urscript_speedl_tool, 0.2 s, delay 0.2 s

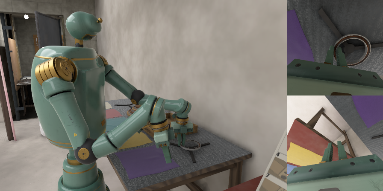R 89 399 691, 25 97 -4, 12 1 99, 16. L 201 500 1019, -1 100 0, 100 1 8, 11. Base. Camera 540, 0 22 98, 100 1 0

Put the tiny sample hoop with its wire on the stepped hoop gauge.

speedl(in_tool([0.000, 0.000, 0.000, 0.00, 0.00, 0.00]), a=5) # right
rq_move(218) # right
speedl(in_tool([0.001, -0.005, -0.093, 0.00, 0.00, 0.00]), a=5) # left
rq_move(255) # left
set_base([0.000, 0.000, 0.00])
